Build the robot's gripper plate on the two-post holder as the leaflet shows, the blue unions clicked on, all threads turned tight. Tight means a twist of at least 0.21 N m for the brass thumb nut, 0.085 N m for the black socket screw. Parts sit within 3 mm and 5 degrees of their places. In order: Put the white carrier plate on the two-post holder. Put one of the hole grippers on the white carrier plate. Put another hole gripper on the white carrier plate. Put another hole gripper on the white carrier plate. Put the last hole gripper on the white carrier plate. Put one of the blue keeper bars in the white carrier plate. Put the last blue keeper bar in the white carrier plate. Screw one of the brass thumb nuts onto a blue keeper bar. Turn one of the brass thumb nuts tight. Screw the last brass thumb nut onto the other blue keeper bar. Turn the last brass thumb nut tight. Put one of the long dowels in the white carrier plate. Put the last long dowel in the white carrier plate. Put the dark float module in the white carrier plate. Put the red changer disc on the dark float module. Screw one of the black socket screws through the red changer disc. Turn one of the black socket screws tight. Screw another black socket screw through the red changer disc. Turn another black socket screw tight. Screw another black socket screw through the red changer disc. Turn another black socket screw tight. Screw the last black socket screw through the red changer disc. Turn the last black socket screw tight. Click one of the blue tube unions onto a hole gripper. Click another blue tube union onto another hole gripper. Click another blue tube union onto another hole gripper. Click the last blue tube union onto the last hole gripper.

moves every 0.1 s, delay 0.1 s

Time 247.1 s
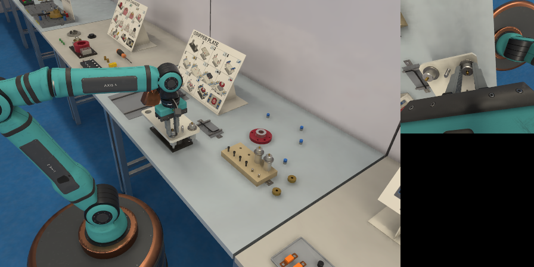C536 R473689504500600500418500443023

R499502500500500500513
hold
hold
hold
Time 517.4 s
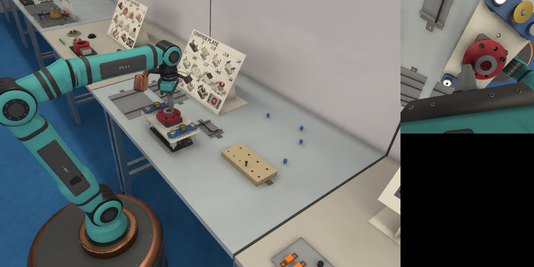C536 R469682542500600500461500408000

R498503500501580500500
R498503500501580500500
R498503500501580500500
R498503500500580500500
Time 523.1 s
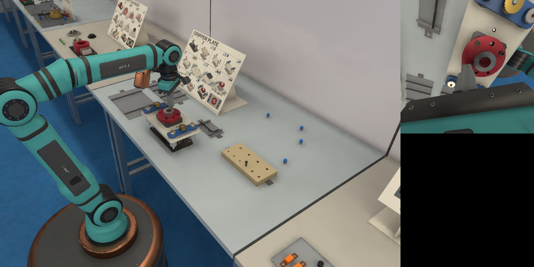C536 R469681542500600501485501401000

R499503500499445500500
R499505500500471499500
R499505499500509500500
R499503499500541500500
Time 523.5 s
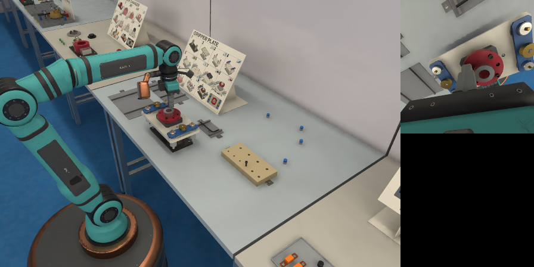C536 R469682542500600500539500408000

R499503499500563500500
R499503499500574500500
R499503499500578500500
R499503499500580500500
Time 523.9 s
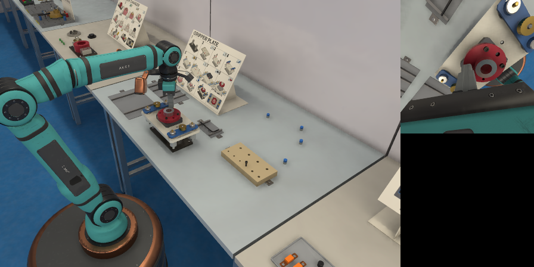C536 R469682542500600500480500402000

R499503499500580500500
R498503499500580500500
R498503500500580500500
R498503500501580500500
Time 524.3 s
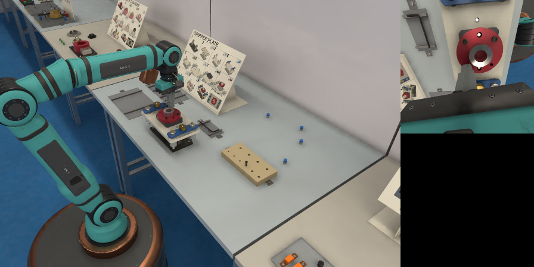C536 R469682542500600500414500449000

R498503500501580500500
R498503500501580500500
R498503500500580500500
R498503500500580500500
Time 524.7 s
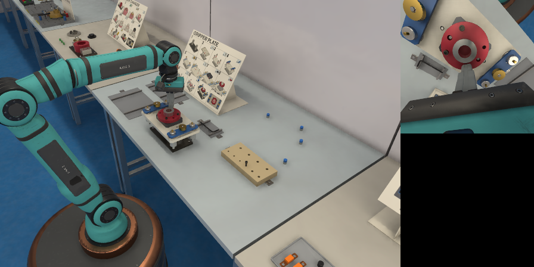C536 R469682542500600500404500529000

R498503500500580500500
R498503500500580500500
R499503500500580500500
R499503500500580500500
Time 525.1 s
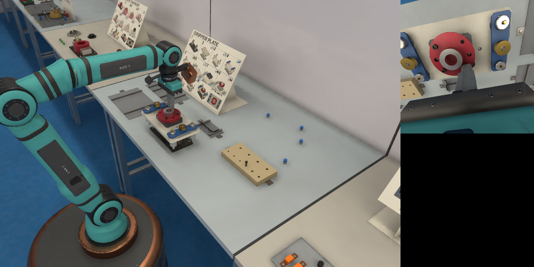C536 R469682542500600500457500590000

R499503500500580500500
R499503500500580500500
R499503500500580500500
R499503500500580500500
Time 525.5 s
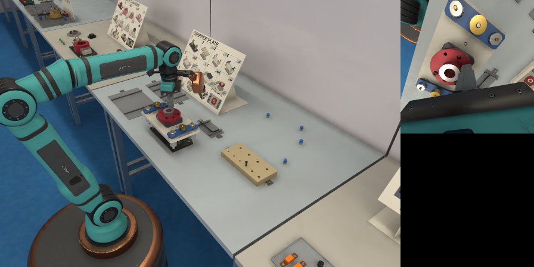C536 R469682542500600500538500593000

R499503500499580500500
R499503500499580500500
R499503500499580500500
R499503500500580500500
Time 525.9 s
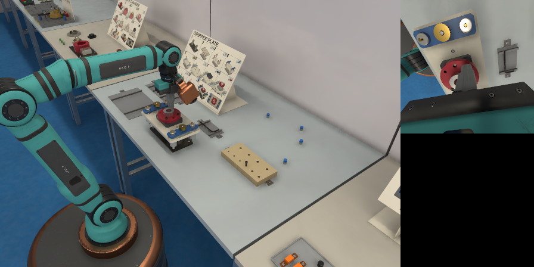C536 R469682542500600500594500534000

R499503500500580500500
R499503500500577501500
R499503500500557501500
R499503500500535501500
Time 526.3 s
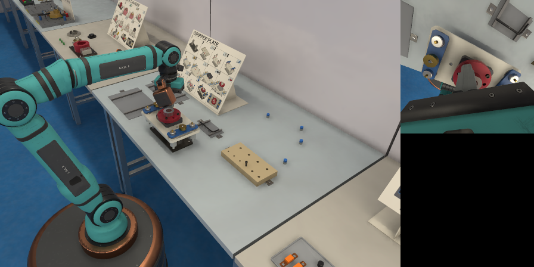C536 R469682542501600500589499455000

hold
hold
hold
hold
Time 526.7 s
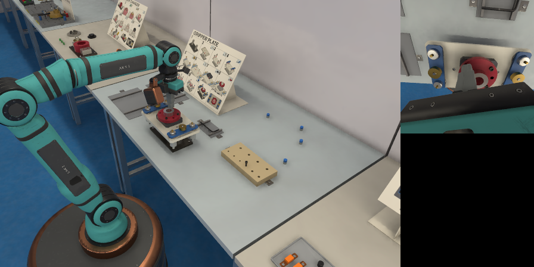C536 R469682542500600500578500438000

R499500500
R499497500500497500500
R499496500500477500500
R499496500500455500500
R499497499500436500500
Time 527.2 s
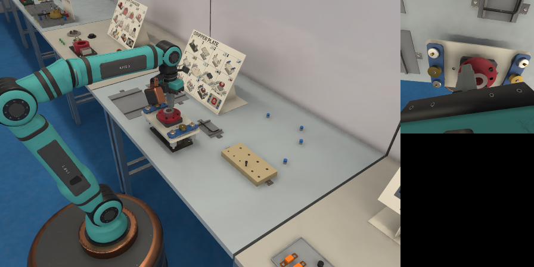C536 R469682542500600500588500452000

R499498499500427500500
R499499499500423500500
R499499500500421500500
R499499500500421500500
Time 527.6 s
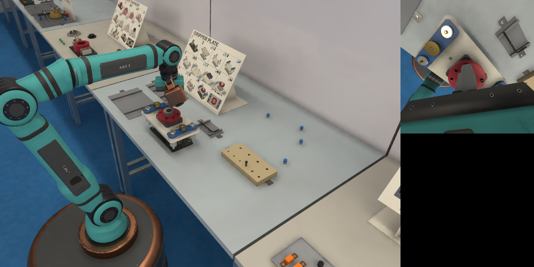C536 R469681542500600500596501528000

R499499500501421499500
R499499499501421499500
R499499499501421500500
R499499499500421500500
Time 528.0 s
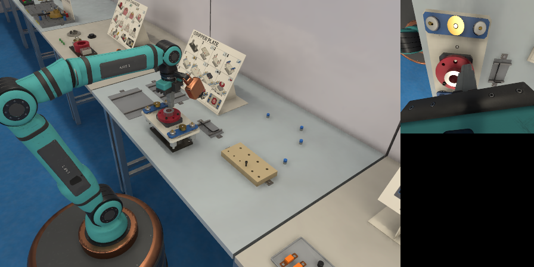C536 R469681542500600500543500590000

R499499500500421500500
R499499499500421500500
R499499499501421500500
R499499499501422500500
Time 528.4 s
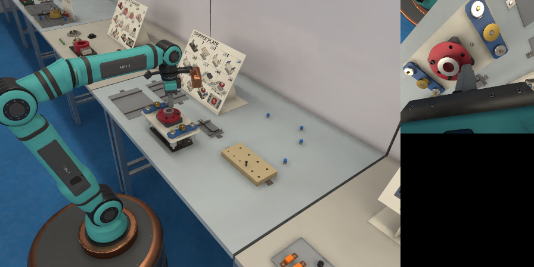C536 R469681542500600499462500593000

R499499500501422500500
R499499500500421500500
R499499500500421500500
R499499499500421500500
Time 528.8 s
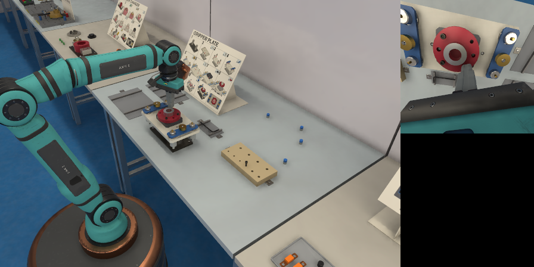C536 R469681542500600500406500535000

R499499499500421500500
R499499499500421500500
R500499500500421500500
R500499500500421500500
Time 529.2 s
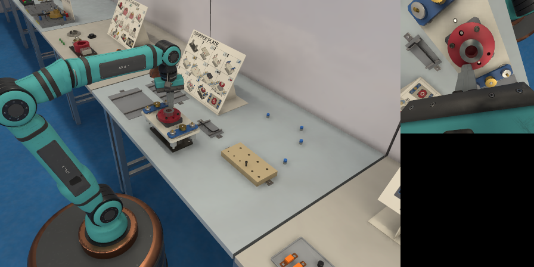C536 R469681542501600500411501454000

R500499500500422500500
R499499499500422500500
R499499499499421500500
R499499499499421500500
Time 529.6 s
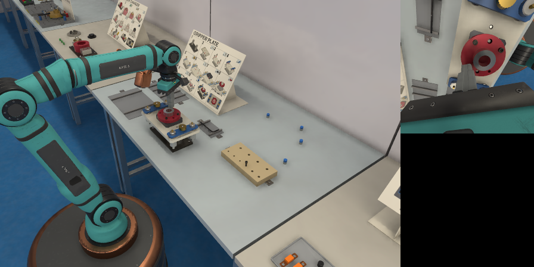C536 R469681542500600501474501403000

R499499500499425500500
R499502500499444500500
R499505500500471500500
R499505500500509500500
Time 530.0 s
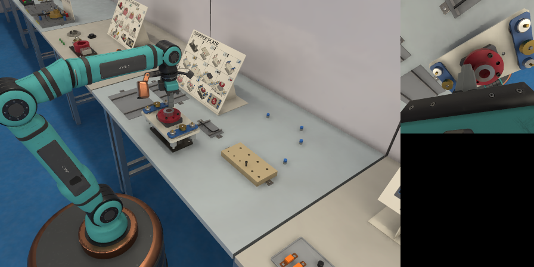C536 R469682542500600500539500408000

R499503500500541500500
R499503499500563500500
R499503499500574500500
R499503500500578500500
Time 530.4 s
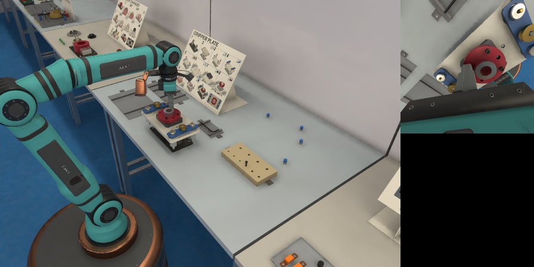C536 R469682542500600500490500400000

R499503500500580500500
R498503500500580500500
R498503500501580500500
R498503500501580500500
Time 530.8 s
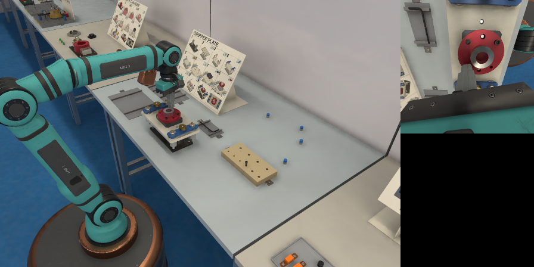C536 R469682542500600499420500440000

R498503500501580500500
R498503500501580500500
R498503500500580500500
R499503500500580500500
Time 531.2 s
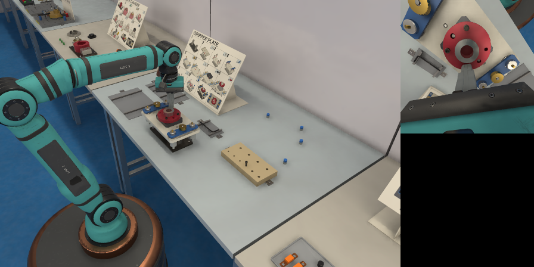C536 R469682542500600500402500519000

R499503500500580500500
R499503500500580500500
R499503500500580499500
R499503500500580499500
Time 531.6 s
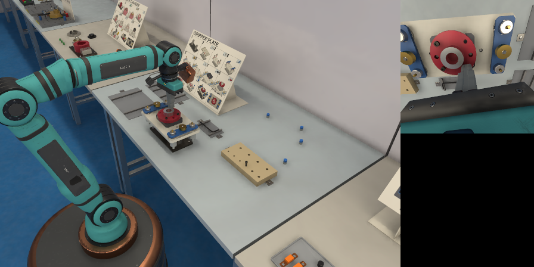C536 R469682542500600500448500585000

R499503500500580499500
R499503500500580500500
R499503500500580500500
R499503500500580500500
